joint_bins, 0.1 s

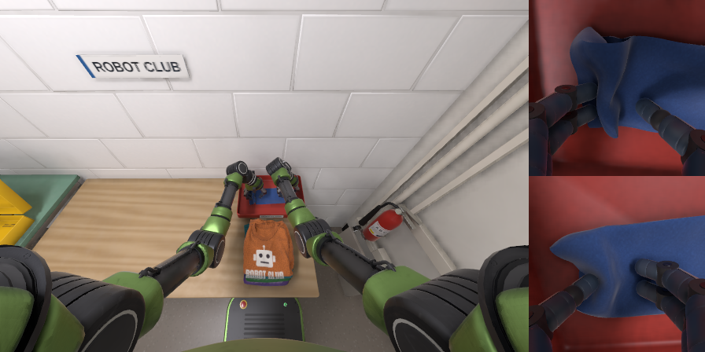R joints -17 31 59 -39 -99 -78, 627 -123 29, 0 0 -100, -3 100 0, 34, tips 0 -26 145, 12 25 147, -12 25 147. L joints -11 25 68 39 -84 101, 611 51 29, 0 0 -100, 3 -100 0, 35, tips 0 26 145, 12 -25 147, -12 -26 147. Torso joints 657. Base. Head 0 52. Camera 110 0 855, 61 0 -79, 0 -100 0

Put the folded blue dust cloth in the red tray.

128 128 128 128 128 128 70 128 128 128 128 128 128 128 128 128 128 128 128 128 128 128 72 128 128 128 128 128 128 128 128 128 128 128 128 128 128 128
